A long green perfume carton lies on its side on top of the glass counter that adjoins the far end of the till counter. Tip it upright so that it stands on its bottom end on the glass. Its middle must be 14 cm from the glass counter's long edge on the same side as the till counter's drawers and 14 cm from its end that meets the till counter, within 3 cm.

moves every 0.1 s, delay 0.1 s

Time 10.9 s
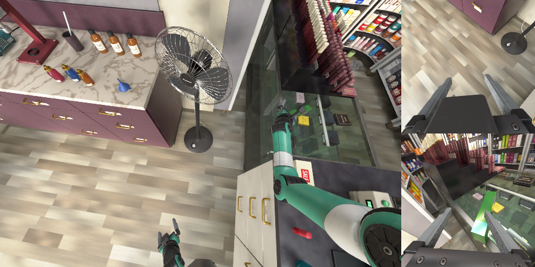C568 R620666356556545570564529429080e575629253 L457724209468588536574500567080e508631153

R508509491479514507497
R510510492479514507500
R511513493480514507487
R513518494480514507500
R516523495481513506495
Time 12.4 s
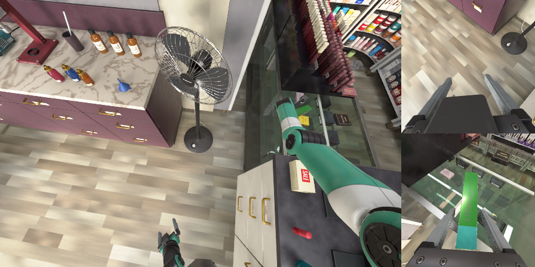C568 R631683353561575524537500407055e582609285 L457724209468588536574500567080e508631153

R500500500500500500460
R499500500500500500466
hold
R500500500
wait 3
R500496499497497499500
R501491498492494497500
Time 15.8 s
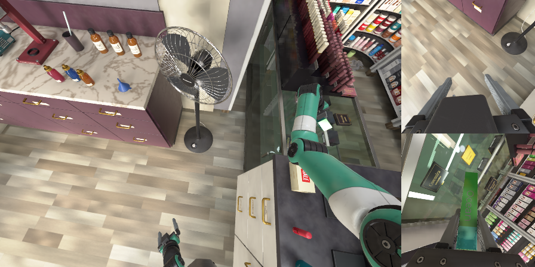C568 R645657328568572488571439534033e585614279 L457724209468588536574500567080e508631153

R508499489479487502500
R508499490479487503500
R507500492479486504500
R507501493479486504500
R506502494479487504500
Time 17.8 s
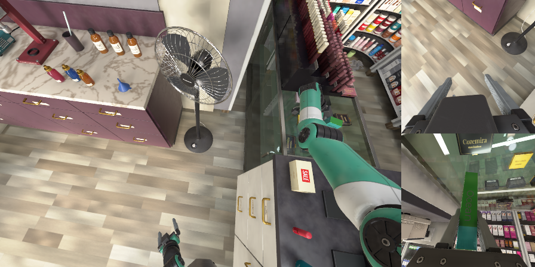C568 R651660322568566467543500590033e590604287 L457724209468588536574500567080e508631153

R500507500
R500507500
R500506501
R500500500
hold
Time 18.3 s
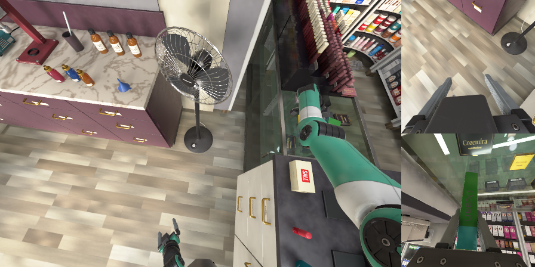C568 R651662322568566467543500590033e590602289 L457724209468588536574500567080e508631153

hold
hold
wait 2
R500500500499500500517
hold
hold
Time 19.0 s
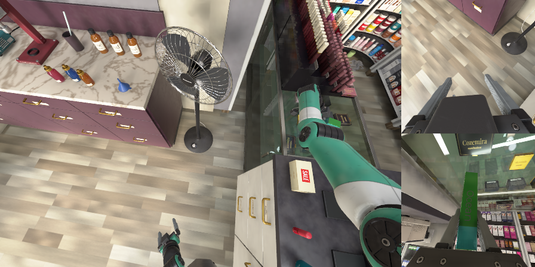C568 R651661322568566467543500590033e590603288 L457724209468588536574500567080e508631153

hold
R499499500500500500530
R495495502
R490490505
R480479510
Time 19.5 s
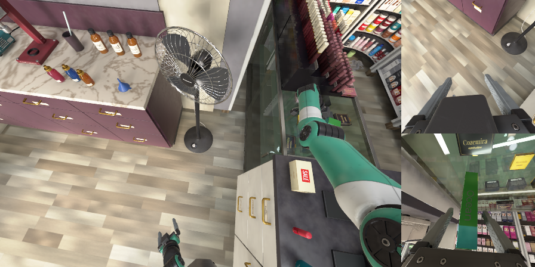C568 R651661322568566467543500590078e590603288 L457724209468588536574500567080e508631153

R471468514
R464457517
R462450518
R466452516
R473459512
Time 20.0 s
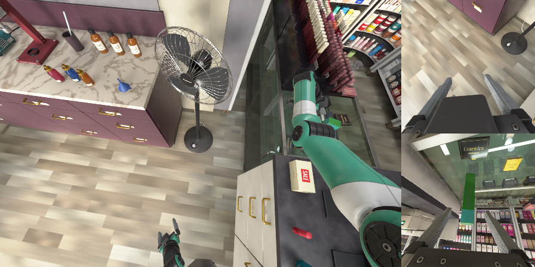C568 R640648327568566468543500590080e584603290 L457724209468588536574500567080e508631153

R483474507
R492486503
hold
hold
hold
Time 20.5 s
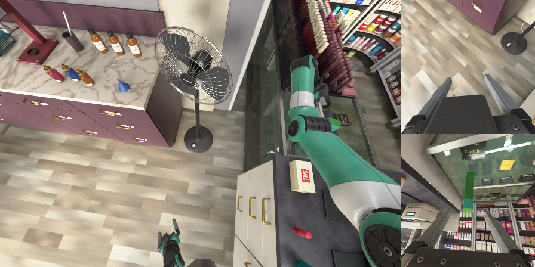C568 R633637331568566467543500590080e581600293 L457724209468588536574500567080e508631153

hold
hold
hold
hold
hold
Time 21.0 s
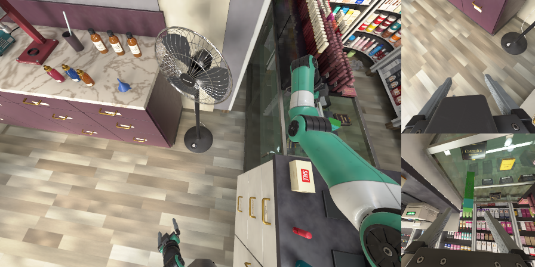C568 R633637330568566467543500590080e581600293 L457724209468588536574500567080e508631153

hold
hold
hold
hold
hold
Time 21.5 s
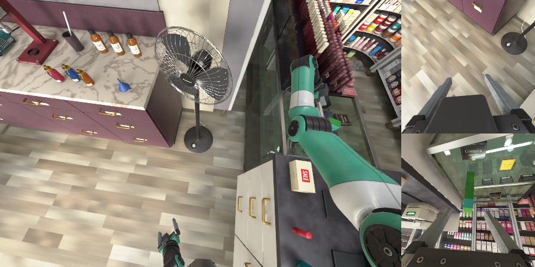C568 R633637330568566467543500590080e581600293 L457724209468588536574500567080e508631153

done
